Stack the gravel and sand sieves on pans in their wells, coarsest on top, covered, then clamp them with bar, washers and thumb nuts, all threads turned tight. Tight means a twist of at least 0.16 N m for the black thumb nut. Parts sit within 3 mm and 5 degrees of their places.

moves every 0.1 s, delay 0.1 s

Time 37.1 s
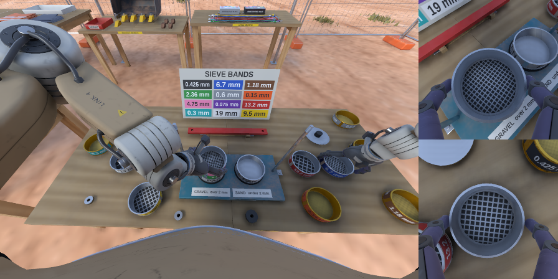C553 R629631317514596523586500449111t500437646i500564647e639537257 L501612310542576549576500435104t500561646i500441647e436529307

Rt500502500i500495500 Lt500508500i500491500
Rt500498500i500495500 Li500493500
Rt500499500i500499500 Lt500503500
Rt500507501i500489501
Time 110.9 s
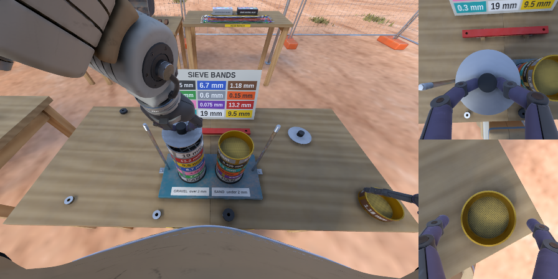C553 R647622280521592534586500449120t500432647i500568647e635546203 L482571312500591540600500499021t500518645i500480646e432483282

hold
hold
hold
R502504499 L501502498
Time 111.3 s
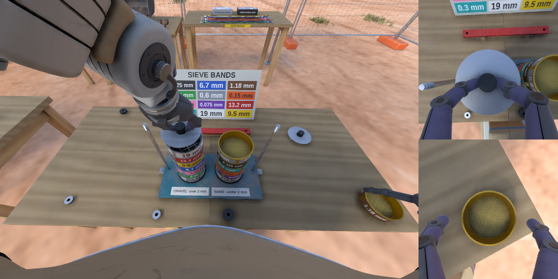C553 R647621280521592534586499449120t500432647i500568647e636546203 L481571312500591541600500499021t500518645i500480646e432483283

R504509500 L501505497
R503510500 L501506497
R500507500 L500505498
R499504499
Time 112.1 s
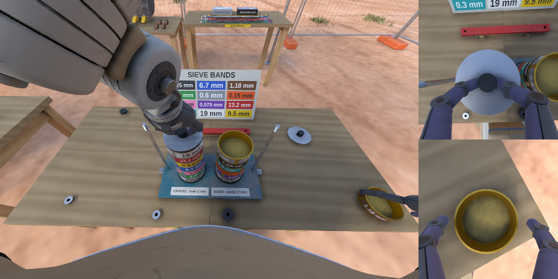C553 R648627280521592534586499449120t500432647i500568647e636547204 L482574311500591540600500499021t500518645i500480646e433484284

hold
R498504499 L498502499
R498510499 L498505500
R498511499 L498506500
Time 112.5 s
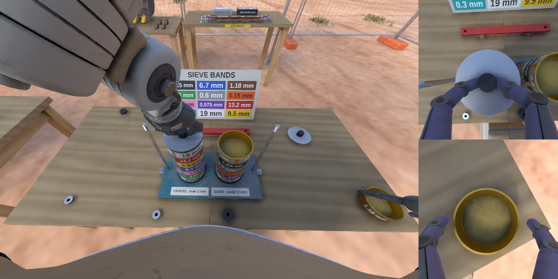C553 R648629280521592534586499449120t500432647i500568647e636547204 L482575312500591541600500499021t500518645i500480646e434485284

R499507499e500506499 L499504499
R499502499 L499501498
hold
R499498499 L499499499
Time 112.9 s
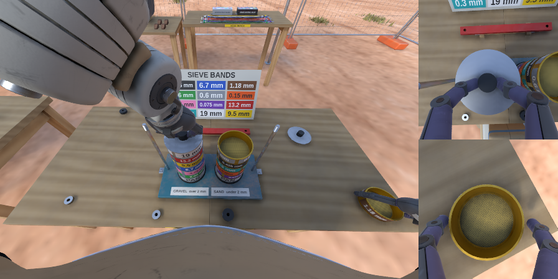C553 R648632280521592534586499449120t500432647i500568647e636549204 L482577312500591541600500499021t500518645i500480646e434486285

Lt500481492i500531485
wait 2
Rt500504500i500496500 Lt500490496i500516494
Lt500499500i500501500
Rt500504499 Lt500502500i500498500
Rt500503499i500497499 Lt500504500i500496500
Ri500497500 Lt500511500i500490500
Rt500503500i500496499 Lt500515500i500486500
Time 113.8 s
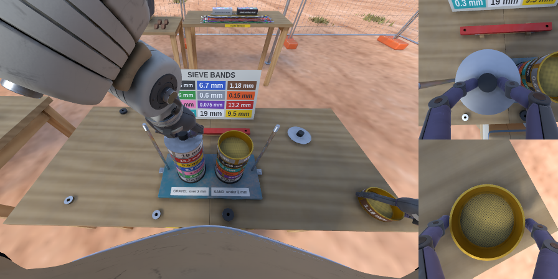C553 R648632280521592534586499449109t500437646i500562647e636549204 L482577312500591540600500499029t500522645i500477646e434486285

Rt500503500i500496500 Lt500513500i500490500
Ri500495500 Lt500508500i500494500
Rt500505502i500490502 Lt500501500
Rt500513502i500479502 Li500500501
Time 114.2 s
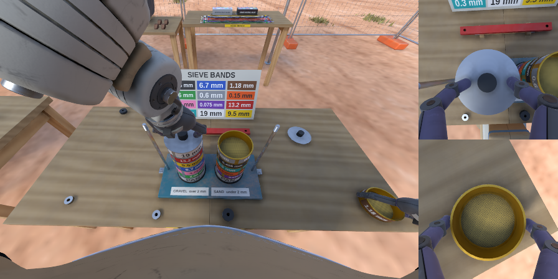C553 R648632280521592534586499449105t500438646i500560646e636549204 L482577312500591541600500499054t500536646i500466646e434486285

Rt500520502i500470501
hold
Rt500521501i500470500
R498497500 L499498499
R497491501500499500500 L498491501
R494485504500498500500 L496482504
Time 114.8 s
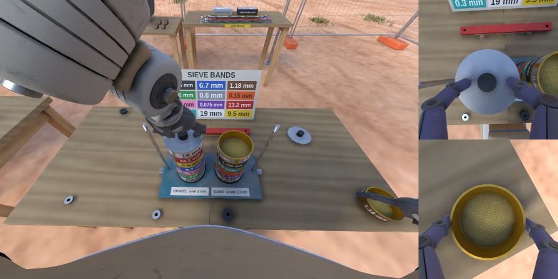C553 R648632280521592534586500449102t500440646i500558647e636549204 L482577312500591540600500499053t500535646i500466647e434486285

R486481510500497500500 L490477512499499500500
R478479518500496500500 L482478520498499500500
R469479527500494500500 L471487528498498500500
R462480532500493500500 L461498529498496500500
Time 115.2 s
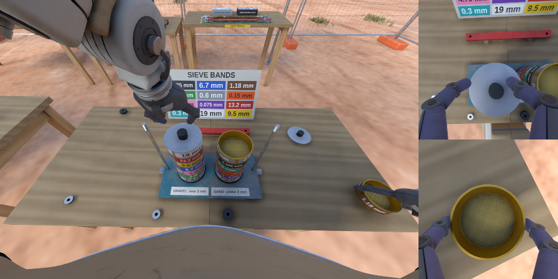C553 R641625286519592535589500454102t500440646i500558647e638546209 L476568319500592539600500500053t500535646i500466647e427484284

R458481534500493500500 L454506524497495500500
R456481534500493500500 L450510517497495500500e464512503
R456482532500493500500 L450513511498495500500
R456481531500493500500 L449514509498495500500
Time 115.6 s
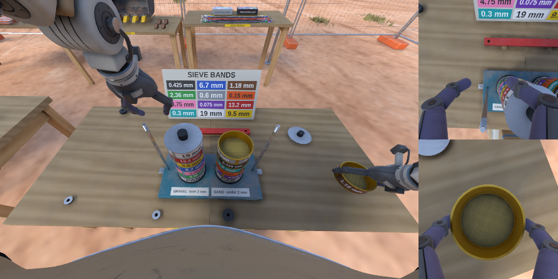C553 R624618300515592537593499463102t500440646i500558647e643542229 L457572328498594534600500507053t500535646i500466647e413488285

R455478530500493500500 L449515510498495500500
R455477528500494500500e486479559 L450516511498495500500e482512500
R454475526500494501500e480470556 L450516511498495500500e471518497
R454473524500494500500e474461552 L450515510498495499500
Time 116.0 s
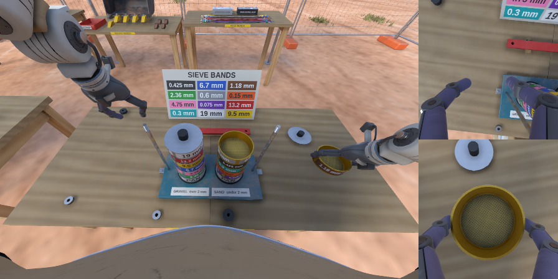C553 R605610313511592538596499473101t500440646i500558647e640536255 L436580332495595531599501514053t500535646i500466647e398494283

R454472521500494500500e468458545 L449517509498495499500
R454470520500495500500e463453538 L450517509499495500500
R454470518500496500500e460457532 L457516507500495501500
R454470516500496500500e459467528 L465514505500496501500
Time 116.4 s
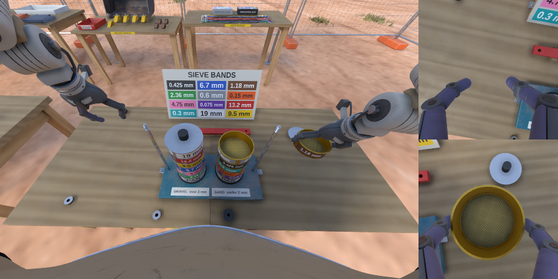C553 R586598322509592539598499480101t500441646i500558647e627516274 L415587336495596527598499521053t500535646i500466647e385503279

R453471514500496501500e460473523 L475510503500497500500
R452471512501497501500e456469517 L482507502
R452472509501498501500e454472513 L491503501
R450472507500498500500e454478512
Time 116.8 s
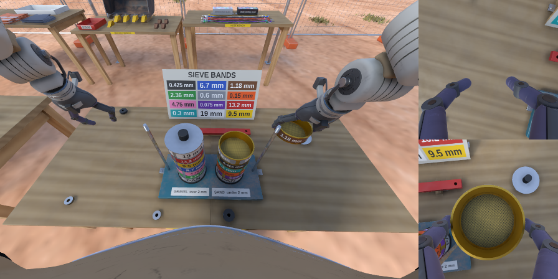C553 R565586328507591540599499484101t500441646i500558647e609501283 L405592338494596527597500525053t500535646i500466647e380508277

R449476504e455484511
R448479501500499501500
R446483496e450486504
R446486491e447486499
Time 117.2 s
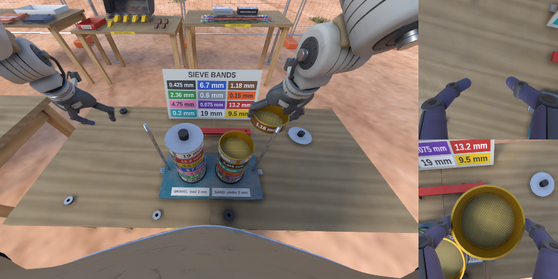C553 R543577329506592539599499486101t500441646i500558647e589492286 L405592338493596527597500525053t500535646i500466647e380508277

R449491482e450491497
R454496475501501501500e455496497
R468501468501502501500
R483504466500502500500
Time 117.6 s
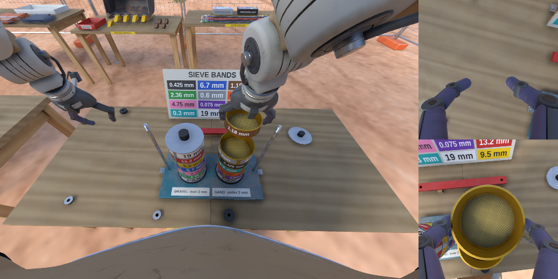C553 R522575321507591540599499485101t500440646i500558647e568487284 L405592338493596527597500525053t500535646i500466647e380508277

R496504472500502500500
R502503480
R503501488
hold
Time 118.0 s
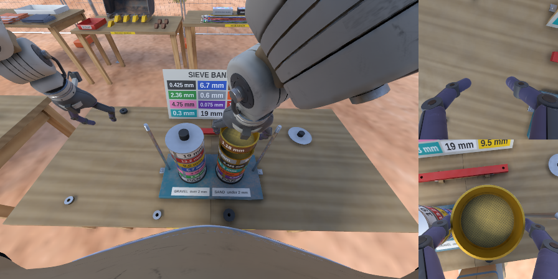C553 R520577311508591540598499483101t500441646i500558647e562486283 L405592338493596527597500525053t500535646i500466647e380508278

hold
hold
R501499499
hold
R502500498 L502497498
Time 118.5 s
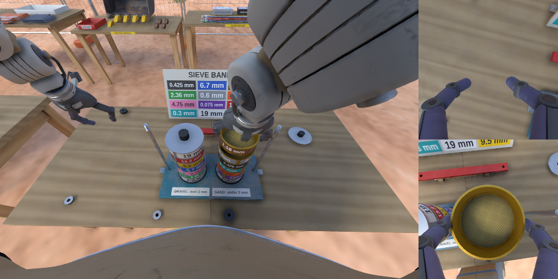C553 R520577310508591540598499483101t500441646i500558647e562486282 L405592338493596527597500525053t500535646i500466647e380508277

R503500498 L503497498
hold
hold
hold
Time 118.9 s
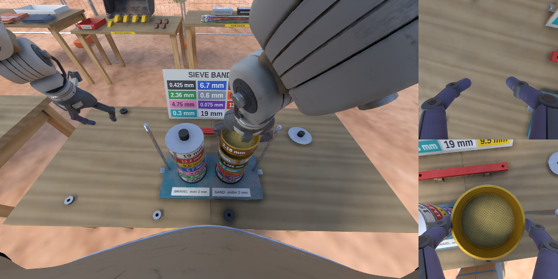C553 R521578310508591540598499483101t500441646i500558647e562486283 L406592338493596527597500525053t500535646i500466647e380508277

R500502498
R499507498
R500509498
R501508499
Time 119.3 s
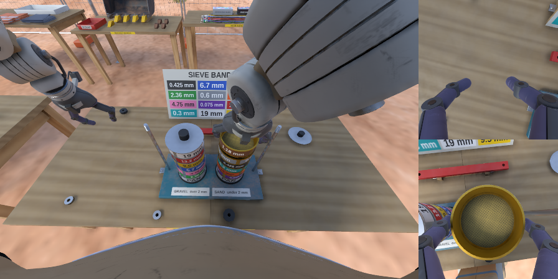C553 R520580310508591540598499483101t500441646i500558647e561487283 L406592338493596527597500525053t500535646i500466647e380508277

R501506499
R501504498
R501502498 L501498499
R501500499
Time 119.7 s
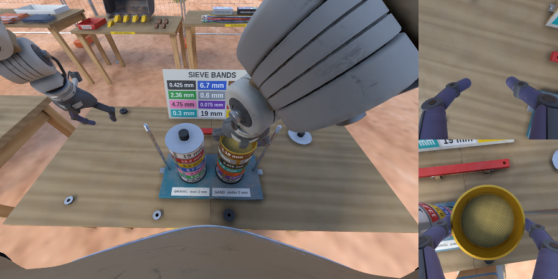C553 R520583310508591540598499483101t500441646i500558647e560488285 L406592338493596527597500525053t500535646i500466647e380508277

hold
hold
R501499499500501501500t500515501i500477501
Rt500505501i500492501
Rt500499500i500501500
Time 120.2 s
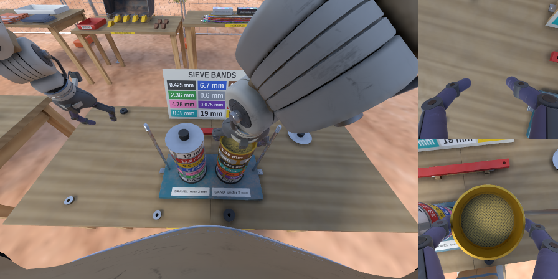C553 R520583310508591540598499482101t500440646i500558647e560489285 L406592338493596527597500525053t500535646i500466647e380508278

R501499499500500500500t500497500i500503500
Rt500495500i500504500
R501497499t500492500i500509500
R501490502t500494500i500507500
R500484508t500497500i500504500
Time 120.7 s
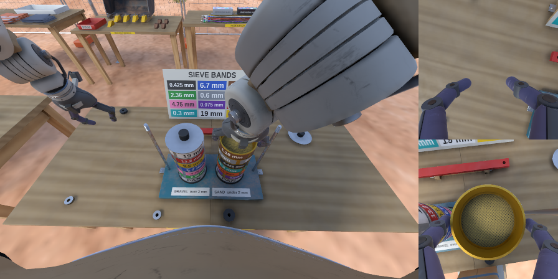C553 R520583310508592540598499482114t500434646i500564647e560489285 L406592338493596527597500525053t500535646i500466647e380508278

R501491520499500500500
R505503532498501500500
R514515539498503501500
R524521539498504501500
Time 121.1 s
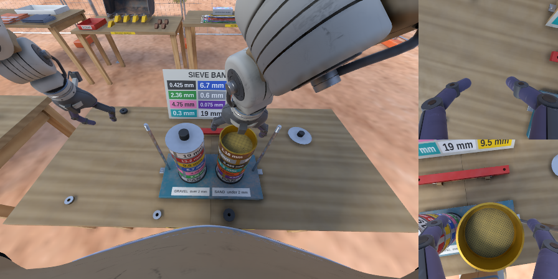C553 R520581319508592538598499481121t500431646i500568647e562490287 L406592338493596527597500525053t500535646i500466647e380508278

R536523533498504501500e523520517
R544521526498505501500
R549518521498506501500
R551517518497506501500
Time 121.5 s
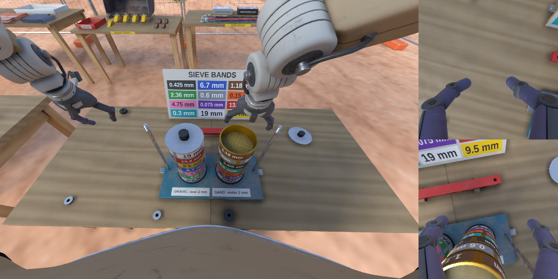C553 R534590333509594534597499475121t500431646i500568647e572497293 L406592338493596527597500525053t500535646i500466647e380508277

R552518516498505501500
R550518516498505501500
R551519516498506501500
R550519516498505501500e532527503
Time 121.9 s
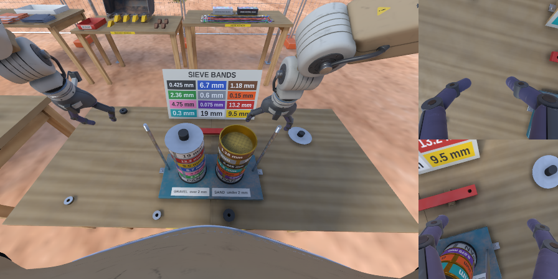C553 R555598341510595529594500467121t500431646i500568647e587504295 L405592338493596527597500525053t500535646i500466647e380508277

R551521516499505500500e533533503
R551521515499505500500e529532501
R550519514500505500500e525530499
R550519513500505500500e521527498
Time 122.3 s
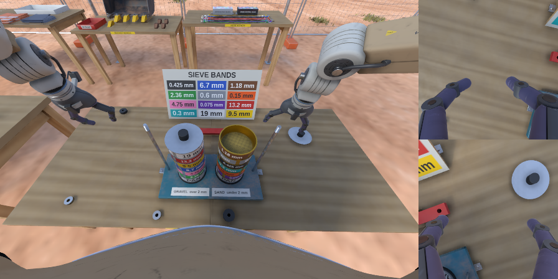C553 R576608349511596525592500460121t500431646i500568647e601515295 L405592338493596527597500525053t500535646i500466647e380508277

R550519512500505500500e517526498
R549519512500505500500e514527498
R544517510501504500500e510524499
R537513508501504500500e505517500
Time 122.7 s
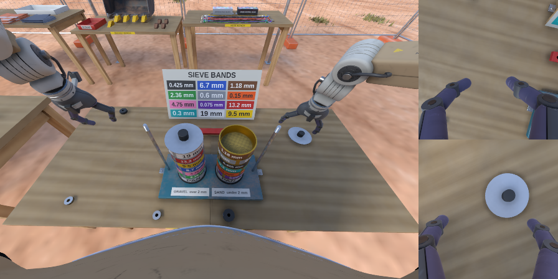C553 R597617355513596523589499453121t500431646i500568647e609525294 L405592338493596527597500525053t500535646i500466647e380508277

R527508505
R518506504
R510502502501501499500
R503500499
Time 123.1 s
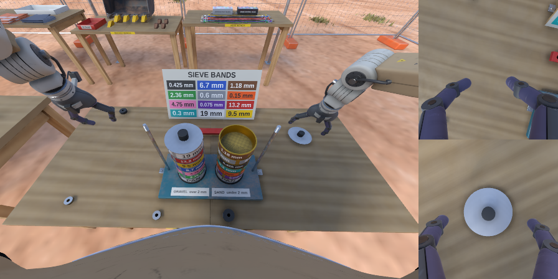C553 R610622358513596523587500450121t500431646i500568647e611530293 L405592338493596527597500525053t500535646i500466647e379508277

hold
R499498498500500500500
hold
R500500499t500506500i500495500
R499510499t500512500i500489500
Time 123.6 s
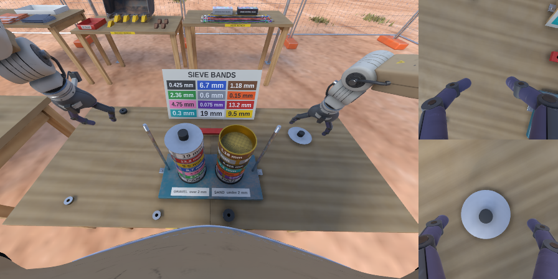C553 R611622358514596523586499450121t500431646i500568647e612530293 L405592338493596527597500525053t500535646i500466647e380508277

R499520499t500511500i500489500
R499521500t500508500i500489500
R500518499t500505500i500489500
R500512499t500504500i500489500
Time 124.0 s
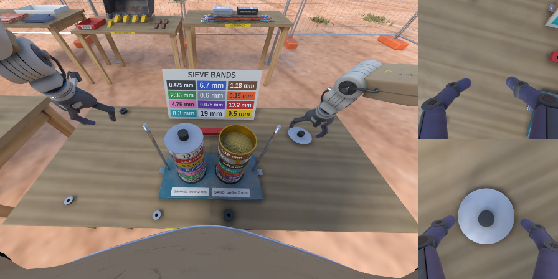C553 R611629358514596523586499450097t500443647i500556647e610534294 L405592338493596527597500525053t500535646i500466647e380508277

R500507498t500505500i500489500
R499503498t500507500i500489500
R500500498t500508500i500489500
Rt500508500i500488500
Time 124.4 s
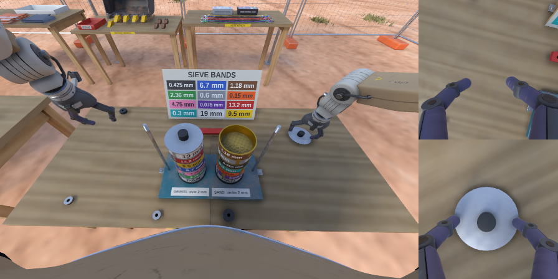C553 R610633358514596523586499450077t500450647i500543647e610537295 L405592338493596527597500525053t500535646i500466647e380508277

Rt500508500i500495500
Rt500507500i500495500
Rt500511500
R499498498t500503499i500491498
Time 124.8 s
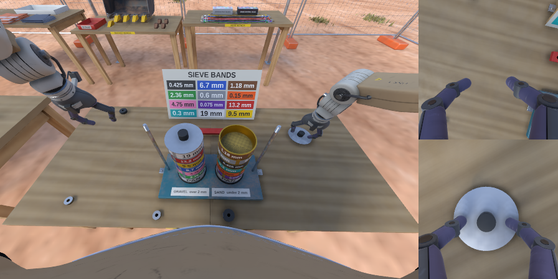C553 R611633358514596523586499450057t500460647i500534647e610537295 L405592338493596527597500525053t500535646i500466647e380508277

R499497498t500504500i500498500
R499497499t500505499i500494499
Rt500511498i500488497
Rt500502500i500502500
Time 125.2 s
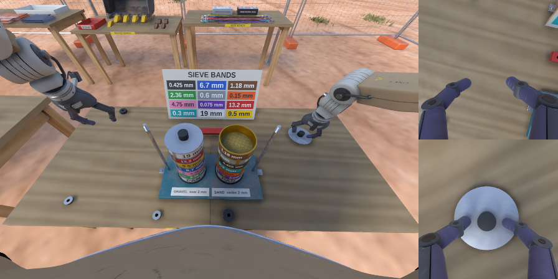C553 R610633358514596523586499450045t500467646i500529646e610537295 L405592338493596527597500525053t500535646i500466647e380508277

Ri500506501
Rt500503501i500499502
Rt500504500i500496501
Rt500505500
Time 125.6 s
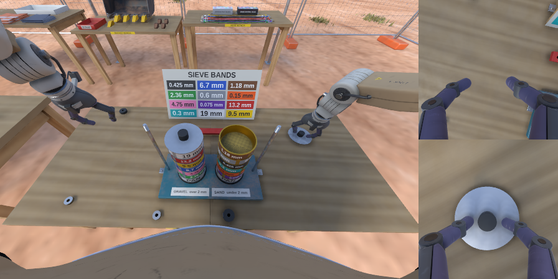C553 R610633358514596523586499450041t500471646i500528646e610537295 L405592338493596527597500525053t500535646i500466647e380508277

Rt500505500i500495500
Rt500505500i500494500
Rt500505500
Rt500505500i500494500
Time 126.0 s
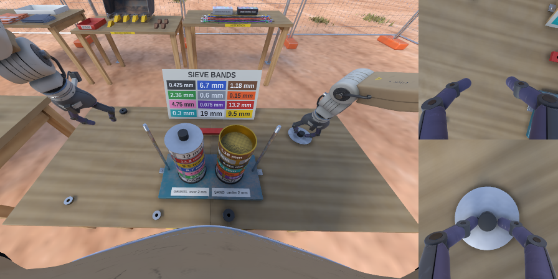C553 R610633358514596523586499450027t500477646i500521647e610537295 L405592338493596527597500525053t500535646i500466647e380508277

Rt500505498i500492497
Rt500512495i500480492
Rt500520491i500470485
Rt500521490i500469484
Rt500522491i500469484
Rt500521491
